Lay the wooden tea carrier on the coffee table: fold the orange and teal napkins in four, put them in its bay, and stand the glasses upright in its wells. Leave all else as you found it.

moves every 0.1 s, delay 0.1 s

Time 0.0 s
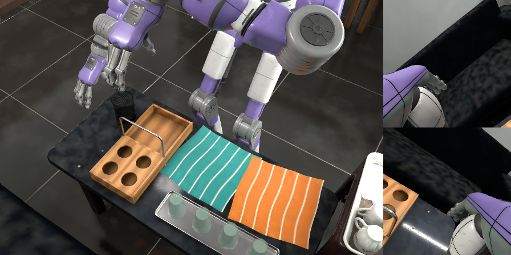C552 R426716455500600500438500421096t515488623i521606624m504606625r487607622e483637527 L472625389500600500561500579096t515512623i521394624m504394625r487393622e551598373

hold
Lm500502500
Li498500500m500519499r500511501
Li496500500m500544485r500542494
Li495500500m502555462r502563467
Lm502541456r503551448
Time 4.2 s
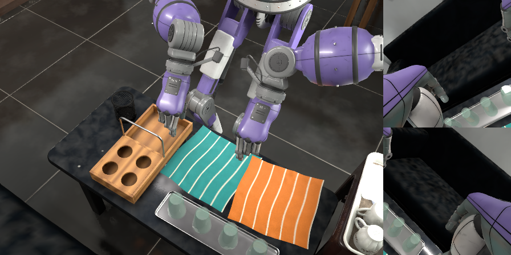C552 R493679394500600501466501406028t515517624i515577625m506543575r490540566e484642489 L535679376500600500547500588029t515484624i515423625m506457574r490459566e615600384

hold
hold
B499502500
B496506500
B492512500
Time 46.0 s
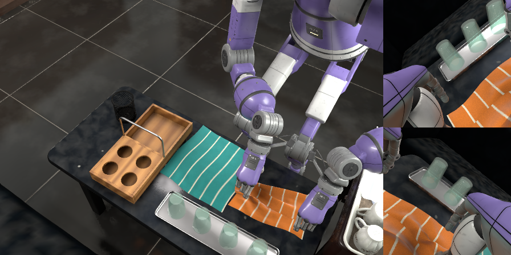C552 R547749386500600500453500412025t515519625i515575625m506543574r490541565e541700481 L583749359500600500561500579032t515487625i515423625m506456574r490460566e667677397

R499501498500495500500t500496500i500504500 L499500500500506500500t499500500
R498501496500488500500 L497501499500515500500
R496502494500481500500i500503500 L496502499500522500500
R496502493500478500500e467495494 L495502500501526500500
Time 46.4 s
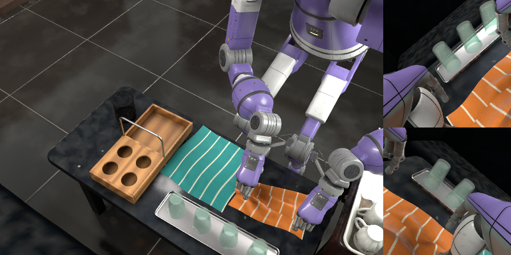C552 R546749385500600500460500408029t515516625i515577625m506543574r490541565e538699481 L582749359500600500569500572030t515484625i515422625m506456574r490460566e668675395

R496502493500477499500 L495502500501527500500
R496502493500476499500 L496502499500528500500
R496502493500475500500 L496502499500529501500
R496502493500476500500 L496502499501528501500
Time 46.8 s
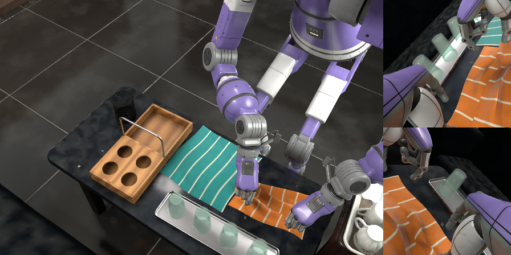C552 R545750382500600500494500400031t515515625i515578625m506543574r490541565e524696478 L580750359501600500592499539030t515484625i515422625m506456574r490460566e666666382

R496502493500477499500 L496501499501528500500
R496502492500477499500 L496501499500527500500
R496502493500479499500 L496501498500524500500
R497502495501482499500 L496501499501520500500
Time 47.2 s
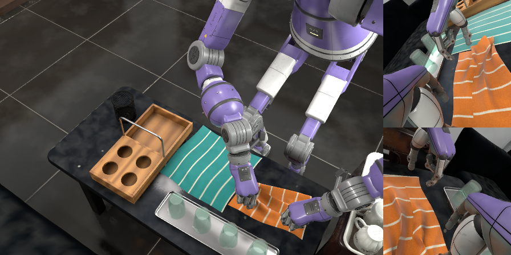C552 R543750379499600500528500404031t515515625i515578625m506543574r490541565e512691471 L578751359500600500600500499030t515484625i515422625m506456574r490460566e660658370

R497501496501486499500 L496500500501516501500
R498500497500490500500 L497501501500513501500
R499501498500494500500 L499501501500508500500
hold
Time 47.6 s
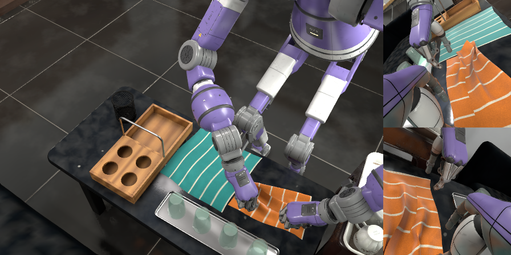C552 R542751377500600500548500412031t515515625i515578625m506543574r490541565e507686466 L577751358500600500597500475030t515484625i515422625m506456574r490460566e655659368

hold
hold
R500502500 L500502500
R500509500 L500509500
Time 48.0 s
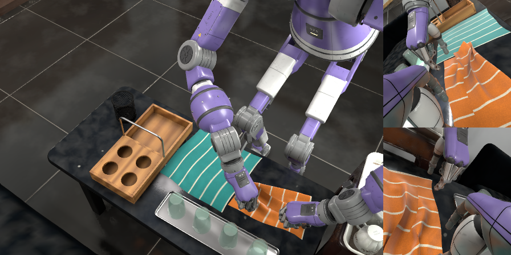C552 R542751377500600500550500413031t515515625i515578625m506543574r490541565e506686465 L577751359500600500596500472030t515484625i515422625m506456574r490460566e655659368

R500515501 L500515500
R500516501 L500515500
R500513500 L500512500
R500508500 L500508499499500500500
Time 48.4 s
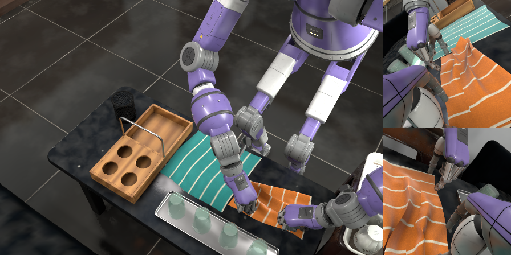C552 R542757377500600500550500413031t515515625i515578625m506543574r490541565e508687464 L577757359500600501596500472030t515484625i515422625m506456574r490460566e653663369

R500506500 L500506500
R500505500 L500505500
R500506501 L501505500
R500506501500500500500t500502499 Li500499500
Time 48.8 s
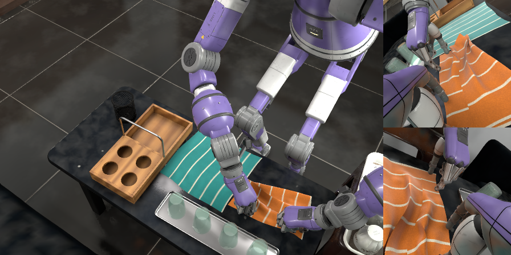C552 R542758376500600500550500413032t515514625i515578625m506543574r490541565e509687464 L576758358500600500596500472031t515485625i515422625m506456574r490460566e652664370

L501505500t501500500
hold
R499505502t500503500
hold
Li499498501
R499505501t500505500i500497500 Lt500496500i499503501
R500505499i500496500 L500505501t500495500i500504500
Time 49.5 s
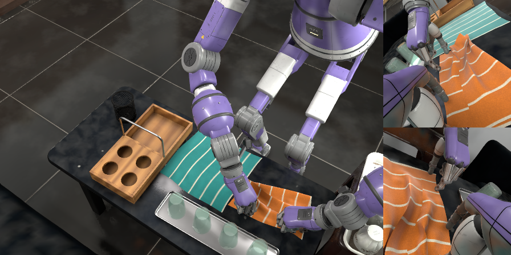C552 R542759376500600500550499413031t515514624i515578625m506543574r490541565e509687464 L576758358500600499596500472031t515485624i515422625m506456574r490460566e652664370

R501505498i500495500 L498504501i500505500
R501505498t500505500i500495500 L498504501t500495500i500506500
R501505499i500496500 L498504501t500495500
R501505498i500496500 L498504501t500495500i500505500
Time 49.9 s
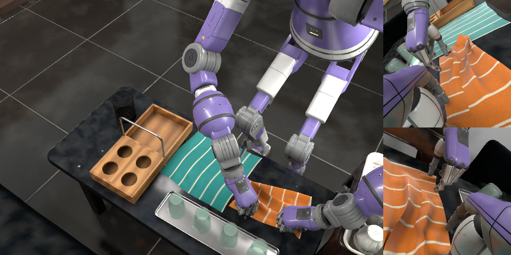C552 R542758375500600500550500413026t515517624i515573625m506543574r490541565e510687463 L575758359500600500596500472026t515483625i515427626m506456574r490460566e652664370

R501505498t501504500i500496500 L498505501t500495500i500506500
R501504498t501505500i500496500 L497505501t501495500i500506500
R501505498i500497500 L497505502t501494500i500506500
R501505498i500497500 L498504501t500494500i500506500
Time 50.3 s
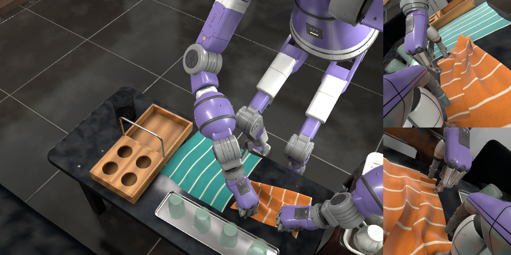C552 R543758374500600500550500413022t515519624i515569625m506543574r490541565e511687462 L574758359500600500596500472020t515479625i515433626m506456574r490460566e651665370

R502505498t500505500i500497500 L498504501t500493500i500506500
R502505498 L498504501t500493500i500506500
R502504498i500498501 L498505501t501493500i501506500
R502504498t501506500i500498501 L497505502t501492499i501507499
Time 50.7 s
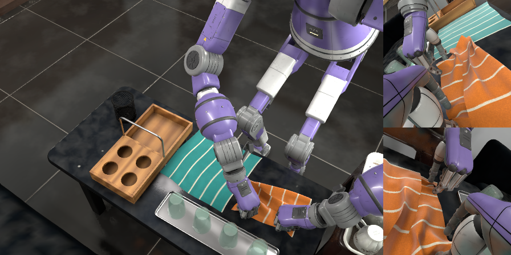C552 R544758373500600500550500413019t514520624i516564625m507543574r490541565e512687460 L573758359500600500596500472012t514475625i515439626m506456574r490460566e650665369

R501505497i500497500 L497504502t500491499i501507500
R501505498t501505500i500496500 L497504502t500491499i500506500
R501505499t500503500 L498504502t500493499i500506499
R501505499t500501500i500497501 Lt501494499i501506498
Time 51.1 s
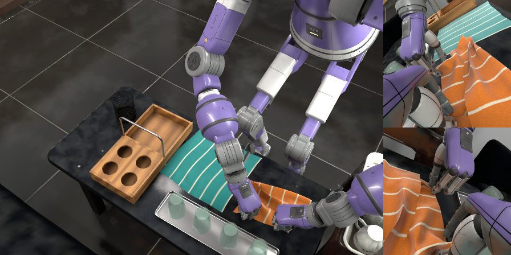C552 R545758372500600500550500413014t515523625i516559625m507543574r490541565e512687459 L571758360500600499596500472001t514468625i516447626m506456574r490460566e649665369

Ri500496501 Lt501493500
Ri500496500
Ri501494500 Lt500492500i500501500
Ri501494499 Lt500490499
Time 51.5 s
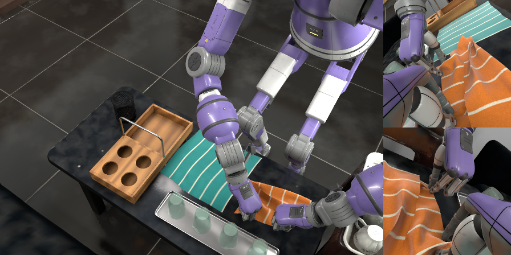C552 R545758371500600500550500413011t515523625i516554626m506543574r490541565e513687458 L571758360500600499596500473000t515466626i517452624m506456574r490460566e649665369

Lt500489499i500501500
Ri500497499 Lt501489498
Rt501505500 L500504501t501490497i501505498r500500499
Rt501511498i501494497m500500498r500500499 Lt502483495i502512495m500500498r500500497
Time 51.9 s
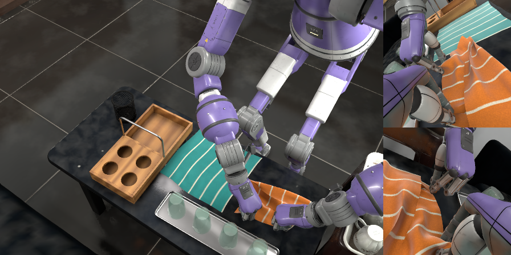C552 R545758371500600500550500413007t514524624i517548625m506543574r490541565e513687458 L571758360500600499596500473000t514461626i517451625m506456574r490460566e649665369

Rt502517496i502489495m500500497r500500497 Lt503478492i504518492m500500497
R500504501t502517496i502488495m500500497 Lm500500497r500500497
Ri502490496m500500497r500500497 Lm500500497r500500497
Rm500500497r500500497 Lm500500497
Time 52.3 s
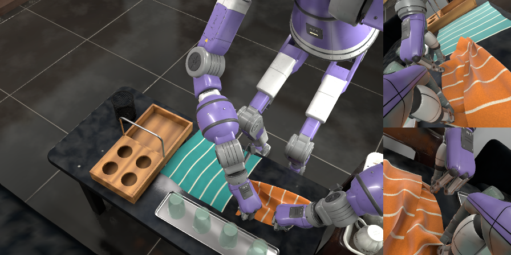C552 R545759371500600500550500413000t515530623i518545623m507543571r490541563e513687459 L571758360500600499596500472000t513459626i517451625m506456571r490460563e649665369

Rt502514496i502489495m500500497 Lm500500497r500500497
Rt502517496i502487494m500500497r500501497 Lm500500497r500499497
R499498501m500500497 L500498501m500500497
R499489501m500500497r500501497 L500489501m500500497r500499497
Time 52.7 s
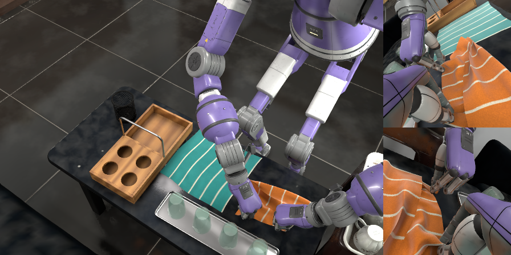C552 R545759371500600500550500413000t514530624i518544623m507543567r490541560e513687459 L571758360500600499596500472000t513459626i517451625m506456567r490459560e649665369

R500480500t502517495i502487494m500500497 L500481500m500500497
R500478500t502517495m500501498r500501498 L500479500m500499498r500499498
R500481500 L500482500m500499498r500499499
R499486500m500501499r500501499 L500486500r500499499
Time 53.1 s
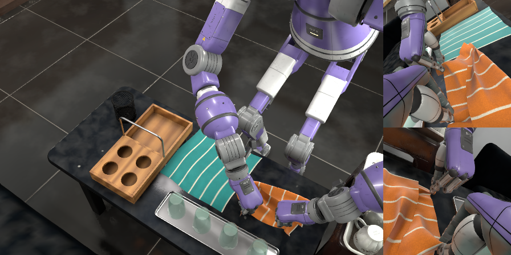C552 R545752372500600500550500413000t514531624i518545623m507544564r490542557e510686460 L571752360500600499596500472000t512459625i517451625m506456564r490458557e651662368

R500491500 L500491500t503497499i500498500m500500501r500499500
Lt503498499m500501505r500501504
R500499500 Lt503489496i501507497m500501506r500502505
L500500500t503489496i501509497m500500499r501500500
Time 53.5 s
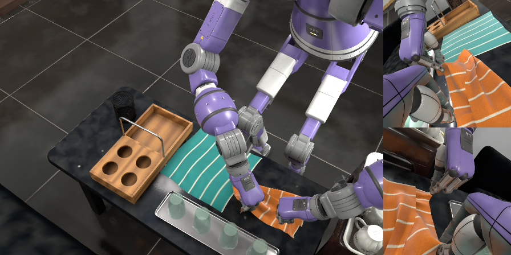C552 R545748372500600500550500413000t514531624i518545623m507545563r490543556e509686461 L571747360500600500596500472000t513459625i517448625m506456565r490457557e653659367

Lt503493498i501506499m500499498r500499499
Lt503494498i501505499m500500499r500500499
Lt502494498i501504499m500500502r500501501
Lt502495498i501503499m500501503r500501502
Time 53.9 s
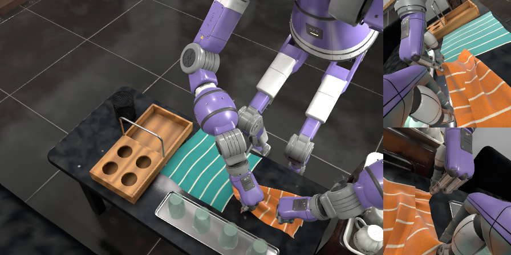C552 R545747372500600500550500413000t514531624i518545623m507545563r490543556e509685461 L571747360500600500596500472000t513459625i517449626m506456565r490458558e653659367

Lt502495498m500500503r500501503
Lt502496498i500501499m500500503
Lt502498499i500498500m500500503r500500503
Lm500500504r500500503
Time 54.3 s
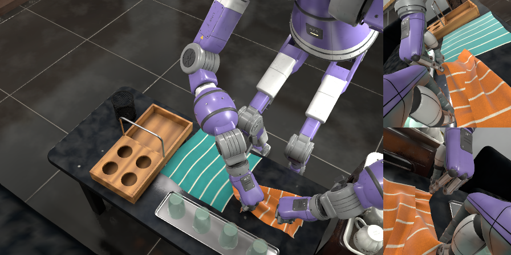C552 R545747372500600500550500413000t514531624i518545623m507545563r490543556e509685461 L571747360500600500596500472000t513461625i518451625m506456569r490459561e653659367

Lt502496499r500500503
Lm500500502
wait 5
Lt501496499
hold
hold
Lr500500501
hold
hold
hold
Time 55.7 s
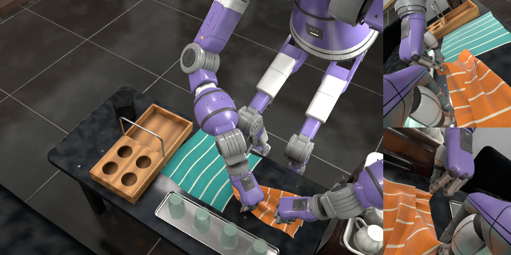C552 R545747372500600500550500413000t514531624i518545623m507545563r490543556e509685461 L571747360500600500596500472000t513462625i518451625m506456573r490459566e653659367

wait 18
Li500497501
hold
hold
Lt501494498i500502499m500500499r500500499
Lm500500497r500500497
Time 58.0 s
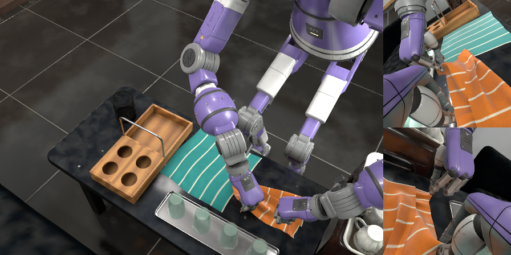C552 R545747372500600500550500413000t514531624i518545623m507545563r490543556e509685461 L571747360500600500596500472000t513461625i518449626m506456573r490459566e653659367

hold
Lt501497499i500498500m500500499
Lm500500501r500500501
Lm500500502
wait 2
R500502500498500499500 L501500500500501500500t501498499i500496501
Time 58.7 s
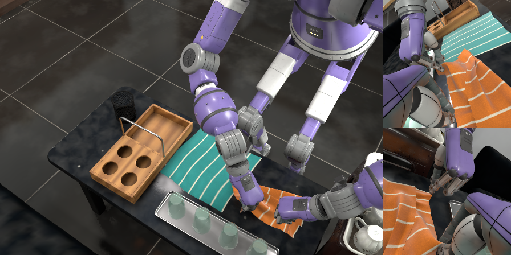C552 R545747372500600500550500413000t514531624i518545623m507545563r490543556e509685461 L571747360500600500596500472000t513461624i518451625m506456572r490459564e653659367

R500503501496500498500 L501501499500503500500t501507500i499487502m500500501r500500501
R500504501495500497500 L501501499500504500500t501520500i498475502m500500502r500501502
R500504501495500497500 L501501499500504500500t501524500i498472501
R500505501495500497500 L501501499500504500500i498480498
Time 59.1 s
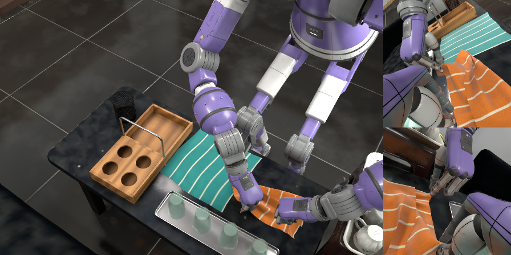C552 R545748372503600495550495413000t514531624i518545623m507545563r490543556e509686463 L571748360500600500595500469005t514468624i517440628m506456573r490460565e653660367

R500506501494500496500 L501501499500504500500
R500506501494500496500 L501502499500504500500t500502500i499497499
R500505501495500497500 L501502499501504500500
R501504501495500497500 L501501499500504500500t501499500i500501500
